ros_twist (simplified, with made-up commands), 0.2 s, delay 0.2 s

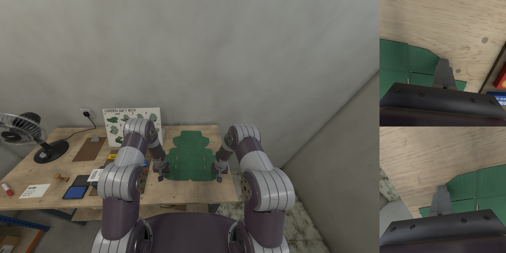R 405 -174 12, -1 -1 -100, 2 100 -1, 0. L 410 177 12, 0 1 -100, 2 100 1, 0. Base. Camera 26 0 814, 73 1 -69, 1 -100 0

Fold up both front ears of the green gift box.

right_twist: {linear: {x: 0.000, y: 0.000, z: 0.000}, angular: {x: 0.00, y: 0.00, z: 0.00}}
right_gripper: {position: 0.000}
left_twist: {linear: {x: -0.002, y: -0.030, z: 0.084}, angular: {x: 0.00, y: 0.00, z: 0.00}}
left_gripper: {position: 0.000}
cmd_vel: {linear: {x: 0.000, y: 0.000}, angular: {z: 0.00}}
